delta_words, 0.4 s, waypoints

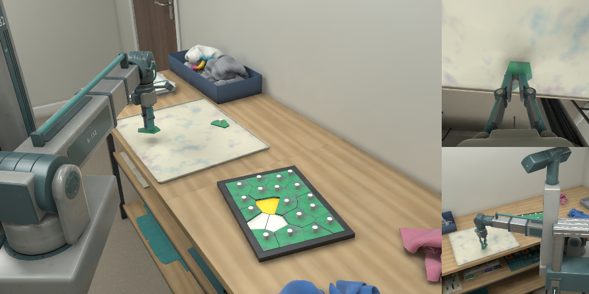R -274 674 1339, 0 100 0, 61 0 -79, 12. Base. Camera 743, -2 50 87, 100 3 0

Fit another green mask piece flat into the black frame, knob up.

R right 86 near 115 cw 29 close 12 B500500500
